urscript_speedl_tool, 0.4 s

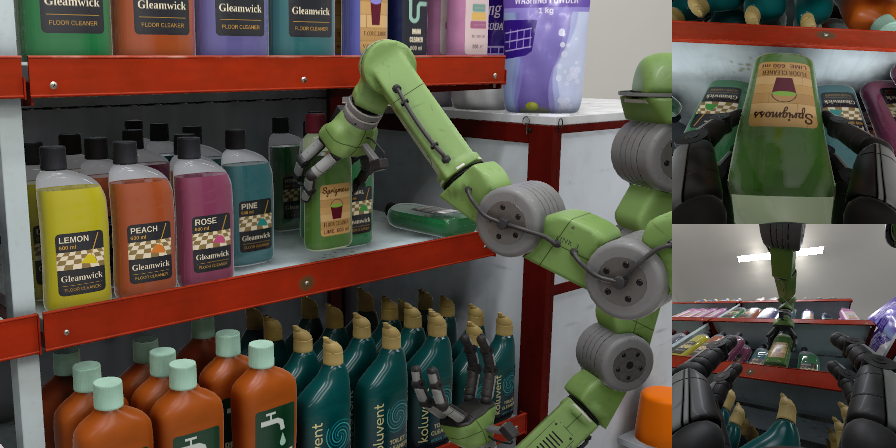R 183 475 1306, -30 -95 3, 73 -21 65, 104, tips 18 -60 147, 18 60 147, -18 60 147, -18 -60 147. L -21 211 1424, -39 78 49, -77 1 -63, 79, tips 19 46 146, 18 -49 146, -18 -33 145, -18 32 146. Camera 1482, 0 19 98, 100 0 0

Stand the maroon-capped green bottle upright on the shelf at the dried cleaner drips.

speedl(in_tool([0.001, 0.001, 0.000, 0.00, 0.00, 0.00]), a=5) # right
rq_move(45) # right
set_thumb([0.000, 0.000, 0.000]) # right
set_index([0.000, 0.000, 0.000]) # right
set_middle([0.000, 0.000, 0.000]) # right
set_ring([0.000, 0.000, 0.000]) # right
speedl(in_tool([-0.018, -0.001, 0.077, -0.01, 0.00, -0.01]), a=5) # left
rq_move(126) # left
set_thumb([0.000, 0.000, 0.000]) # left
set_index([0.000, 0.000, 0.000]) # left
set_middle([0.000, 0.000, 0.000]) # left
set_ring([0.000, 0.000, 0.000]) # left
